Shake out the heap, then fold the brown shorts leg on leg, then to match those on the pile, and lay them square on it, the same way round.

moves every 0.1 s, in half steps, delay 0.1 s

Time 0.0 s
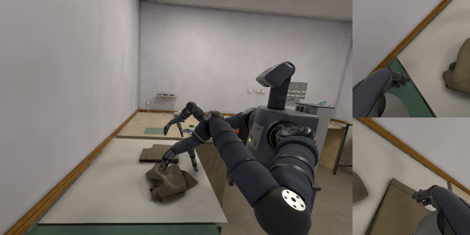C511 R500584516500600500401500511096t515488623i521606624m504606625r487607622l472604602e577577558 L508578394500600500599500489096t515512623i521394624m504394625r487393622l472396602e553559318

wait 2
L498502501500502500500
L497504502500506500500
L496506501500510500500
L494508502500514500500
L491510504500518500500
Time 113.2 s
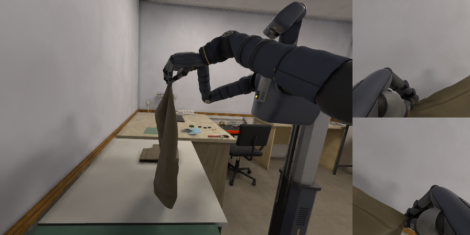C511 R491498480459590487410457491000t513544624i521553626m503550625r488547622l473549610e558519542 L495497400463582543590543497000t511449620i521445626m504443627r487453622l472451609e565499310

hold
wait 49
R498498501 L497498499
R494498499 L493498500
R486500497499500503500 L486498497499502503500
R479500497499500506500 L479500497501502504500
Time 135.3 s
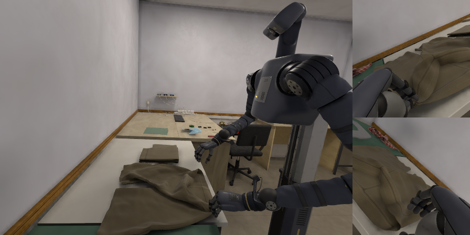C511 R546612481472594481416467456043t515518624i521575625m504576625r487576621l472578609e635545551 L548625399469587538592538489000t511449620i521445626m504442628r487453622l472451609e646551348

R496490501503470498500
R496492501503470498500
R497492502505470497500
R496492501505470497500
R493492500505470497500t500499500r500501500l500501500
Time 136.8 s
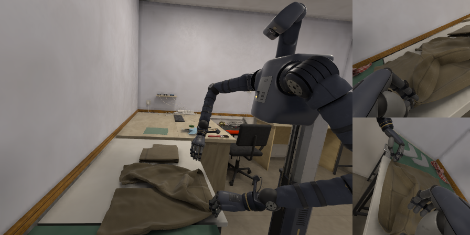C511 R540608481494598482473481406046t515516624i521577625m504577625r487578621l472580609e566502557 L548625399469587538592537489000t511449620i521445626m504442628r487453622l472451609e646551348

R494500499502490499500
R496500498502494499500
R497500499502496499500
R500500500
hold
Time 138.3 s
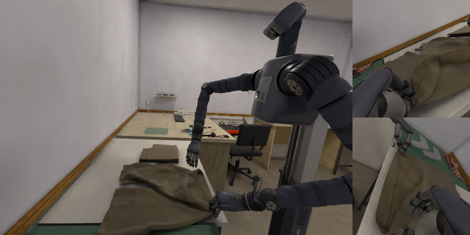C511 R535617476499600495473495404030t516527623i521571625m504573625r487572621l473575609e556506546 L548625399469587538592537489000t511449620i521445626m504442628r487453622l472451609e646551348

R497528495509504499500t500503500i500498500m500499500
R498530497t501510498i500494499m500498500
R500532500t500496501i500501500m500499500
R500532500i500502501
R500528500
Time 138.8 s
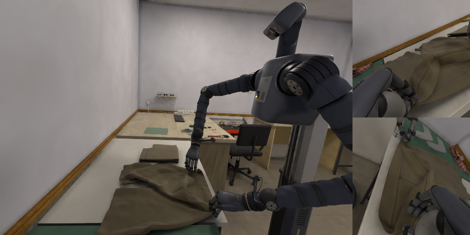C511 R534625475500600499472499404028t516527624i521570625m504571625r487571621l472574609e555513542 L548625399469587538592537489000t511449620i521445626m504442628r487453622l472451609e646551348

R500522500
R500514500
hold
hold
Rt499499500
hold
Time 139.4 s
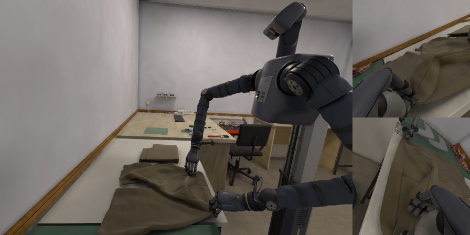C511 R534628475500600499472499404033t515523624i521571626m504571625r487571621l472574609e555516541 L548625399469587538592538489000t511449620i521445626m504442628r487453622l472451609e646551348

hold
Rt500504500i500495500m500496500r500496500l500495500
Rt500505500
Rt500501500i500499500m500501500r500494500l501494500
R500502500t501514496i500493498m500497499r500494500l501494500
Rt502526491i499486496m500493498r500494500l500495500
Rt504535486i499481494m500489497
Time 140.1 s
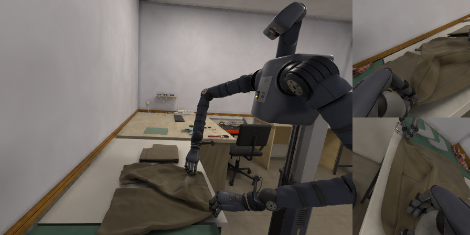C511 R534629475500600499472499404020t515531623i521565625m504568625r487564621l473566609e555516541 L548625399469587538592538489000t511449620i521445626m504442628r487453622l472451609e646551348

Ri499486495l500498500
Ri500487495m500494498r500497500l500497500
Rt503518491i500486495m500494498r500497500l500496500
Ri500485495m500493498r500497500
Rt503519490i499484494m501493498r500497500l500497500
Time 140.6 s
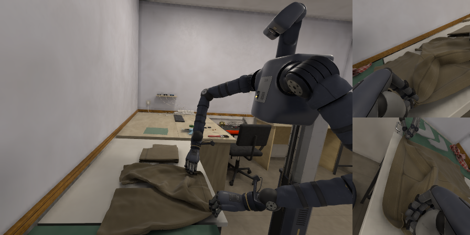C511 R534629475500600499472499404000t516546619i521559624m504561623r487559621l472561609e555516541 L548625399469587538592538489000t511449620i521445626m504442628r487453622l472451609e646551348

Ri499483494m501492498r500497500
Rt503518491m501493498r500497500l500497500
Ri499484494m500495499r500497500
Rt503514493m500495499l500497500
Rt503514492i497484493m500494498r500497500l501497500
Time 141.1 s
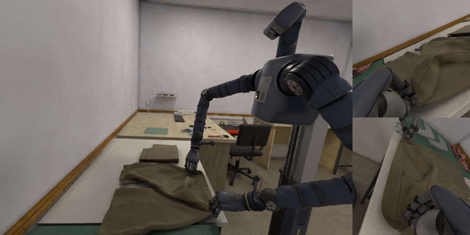C511 R534629475500600499472499404000t515553617i523553624m504555623r487555621l472557609e555516541 L548625399469587538592537489000t511449620i521445626m504442628r487453622l472451609e646551348

R501496502t504515492i497486494m500494498
R501490502m500494498r500498500l500498500
R501484502i500484493
R502480503t505516492i498484493m501493498r500499500l500499500
R502478506497502499500t504516491m501493497r500499500l500499500
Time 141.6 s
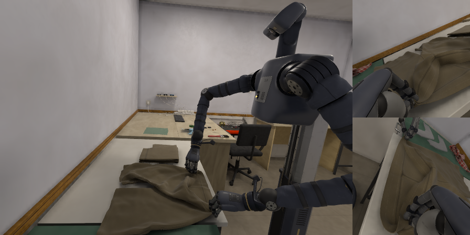C511 R534626475500600499472499404000t515555617i524552624m503554624r487552621l472554609e556513543 L548625399469587538592538489000t511449620i521445626m504442628r487453622l472451609e646551348

R503478508494506499500t500488508i497500502m500498502r500495500l500495500
R503480512490508500500t500488507m500497501l500495500
R506482515486510500500i497499501m500496501r500496500
R505488511488508501500t501494504i498493499m501494500
Rt502494502i498495498m501498499r500503500l500504500
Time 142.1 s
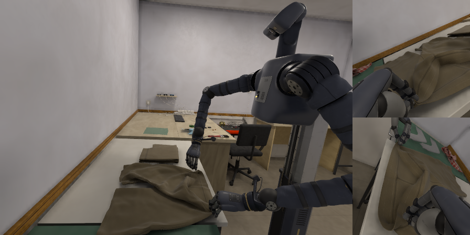C511 R535621478500600491465492407000t514552621i522554626m503552626r487547622l472549609e562512550 L548625399469587538592537489000t511449620i521445626m504442628r487453622l472451609e646551348

Rt501493502i499496499
Rt501491501i500498499
Rt501494501i500498500m500498499
Rt500495501 L500498500
Rt500496501i500499500
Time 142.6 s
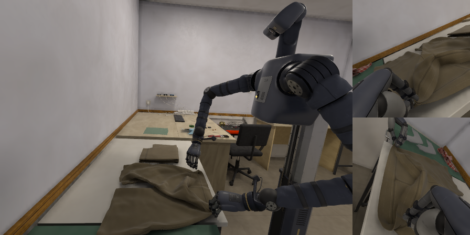C511 R535621478499600490465491407000t514549621i523552626m504551626r487550622l472553609e562513550 L548625399469587538592537489000t511449620i521445626m504442628r487453622l472451609e646551348

Rt500496501i501498500
R499500496503498501500t499492501i501502500m499502500r500503500l500502500
R498500494504496499500t499488502i500504501m499505501r500505500l500504500
R497498492504496499500t499477502i501512501m499512501r500510500l500512500
R497498492504496499500t499487502i501508502m499508501r500506500l500506500
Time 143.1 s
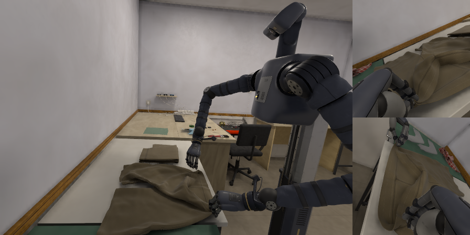C511 R535621477500600492467493406000t513542622i524555627m503554626r487554621l472556609e560512549 L548625399469587538592537489000t511449620i521445626m504442628r487453622l472451609e646551348

R500500493506496501500t500486501i500512500m501512500r500512500l500508500
R498500494506496501500t501497500i499505499m501504499r500505500l501504500
R498500494506496498500t501490500i499510498m501511499r500512500l500511500
R497500492506498498500t501499501i498502499m501502500r500502500l500504500
R499500491506496501500t501491501i498508499m501509500r500509500l500510500
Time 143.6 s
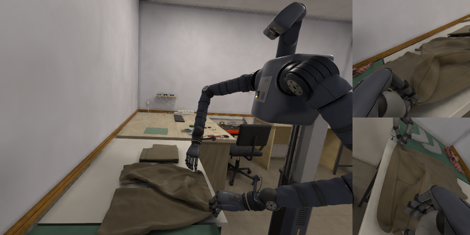C511 R534621476500600498470498405030t514524623i523570626m503569626r487569622l472570609e556510545 L548625399469587538592537489000t511449620i521445626m504442628r487453622l472451609e646551348

R500498493504496499500t501488501i499511500m500512500r500512500l501511500
Ri499511499
R499500498t501493500m500507499l500507500
hold
hold
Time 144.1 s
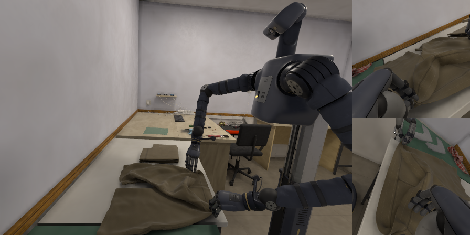C511 R534621475500600500472500404052t515513624i521580625m504580625r487580622l473582610e554509543 L548625399469587538592537489000t511449620i521445626m504442628r487453622l472451609e646551348

R500506500
R499514498
R498520497
R498524497
R499526498
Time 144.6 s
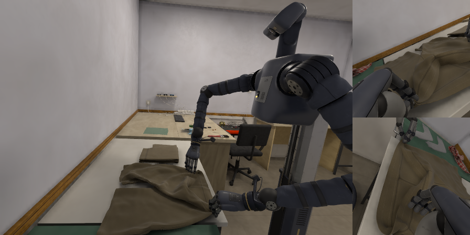C511 R534624474501600500472500404053t515513624i521580625m504581625r487581621l472583610e554512541 L548625399469587538592538489000t511449620i521445626m504442628r487453622l472451609e646551348

R500526500
R498522501
R500516500
R500508500
R500504500501500502500
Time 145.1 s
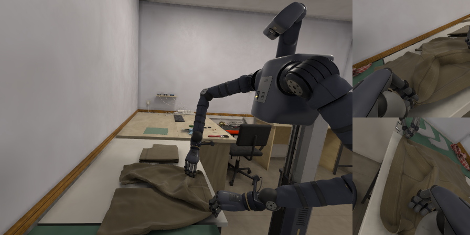C511 R534629474500600499472500404052t515513624i521580625m504580625r487581621l472583610e554516540 L548625399469587538592538489000t511449620i521445626m504442628r487453622l472451609e646551348

hold
R501504502m500501501 L500500500
Rt500503500i500498500m500498501r500497500l500497500
Rt501513499i500494500m500498500r500494500l500494500
Rt502526495i500487498m500494499
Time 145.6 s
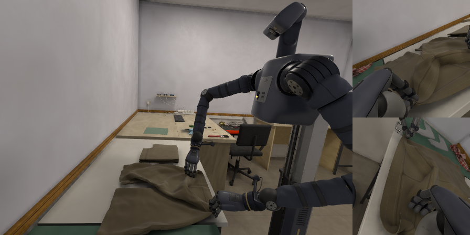C511 R534629474500600499472499404047t515516624i521578625m504579625r487578622l472580610e555517540 L548625399469587538592538489000t511449620i521445626m504442628r487453622l472451609e646551348

Rt502532492i499483497m500491498r500495500l500495500
Rt502526493i499483497m500490499r500495500l500495500
Rt501511497i500490498r500493500l500493500
Rt499497502i500496500m500495500r500492500l500492500
Rt499492504i500499501m500497501r500492500l500493500
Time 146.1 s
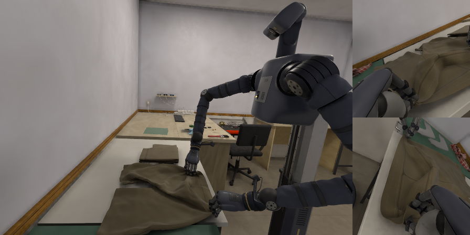C511 R534630474500600500472500404006t517543619i521562623m504567623r487567622l472569610e555517540 L548625399469587538592538489000t511449620i521445626m504442628r487453622l472451609e646551348

Rt499491504i500500501l500495500
Rt499493503i500501501r500496500l501496500
Rt500498501i500499500m500498500r500497500
Rt501507498i500496499m500496499l500498500
R501502502t501514495i500492498m500494499r500498500l500498500
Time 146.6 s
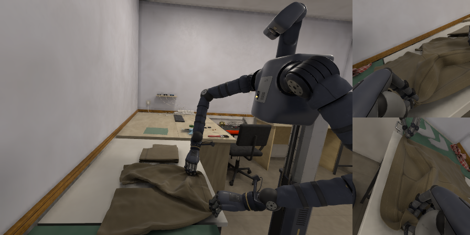C511 R534629474500600500472500404011t516537622i521561624m504565624r487562622l473564610e555517540 L548625399469587538592538489000t511449620i521445626m504442628r487453622l472451609e646551348

Rt503523490i500487496m500492498
Rt503521490i500487496m500492498r500498500l500498500
R501500502t503520490i499486495m500493498r500497500l500498500
Rt503520490i499485495m501493498l500497500
Rt503521489i499484494m501492498r500497500
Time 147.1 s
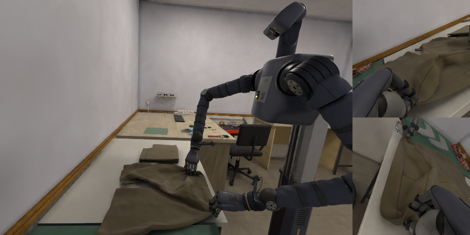C511 R534629474500600500472500404000t516545620i520559624m504560624r487559622l472561610e555516540 L548625399469587538592538489000t511449620i521445626m504442628r487453622l472451609e646551348

Ri500483494r500497500l500497500
Rt503522488m500492497r500497500
Rt503523488i499482493m500491497l500498500
Rr500498499
Rr500498499l500499500
Rt503524487i499482493l500498500
Rm500491496r500498500
hold
R501500502t502525487i497482492
R501498502m501491496
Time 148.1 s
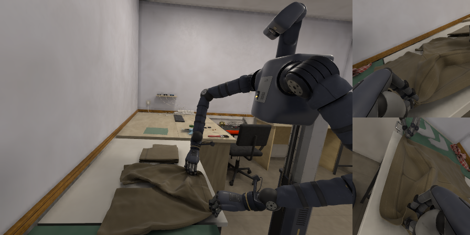C511 R533629474500600500472500404000t517544621i523558625m503559624r487555622l472556610e555516540 L548625399469587538592537489000t511449620i521445626m504442628r487453622l472451609e646551348

R501492502i497481492
R502484503m501490496r500499500
R501478504
R502474506r500498500l500499500
R502478506499502498500t504525486i501479492
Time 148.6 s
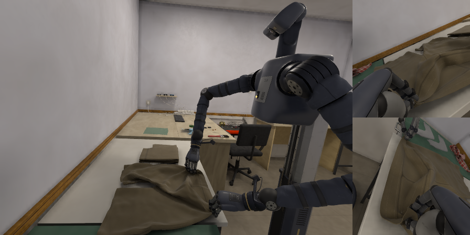C511 R534625475500600500472500404000t515545621i518559625m503558625r487554622l472556610e555513543 L548625399469587538592537489000t511449620i521445626m504442628r487453622l472451609e646551348

R503484508496506498500
R504492509493510500500
R504494509490514500500t505526486
R505496511487516499500
R505496511486518500500m501490496
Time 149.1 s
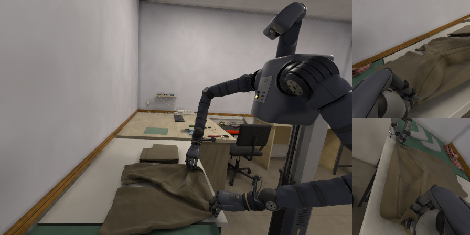C511 R535622477501600494464494407000t514545621i517559625m503558625r487553622l472555610e562514549 L548625399469587538592537489000t511449620i521445626m504442628r487453622l472451609e646551348

R505496511486518500500l500499500
R505496511487518499500
R507498510487516499500i503478491r501498500
R508498512488516501500
R507498514488518501500t505526486
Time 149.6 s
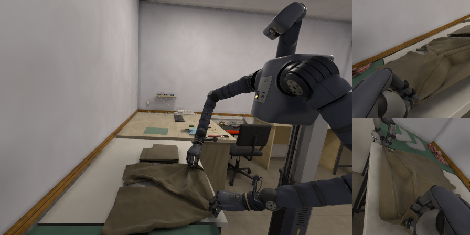C511 R536621478499598481450484415000t516545621i521559626m503557625r487553622l472554610e574521557 L548625399469587538592537489000t511449620i521445626m504442628r487453622l472451609e646551347

R509498513486518500500
R509498513486518500500t502526485l501499500
R509498513487518499500m501490495
R509498513487516499500
R509500513488516501500
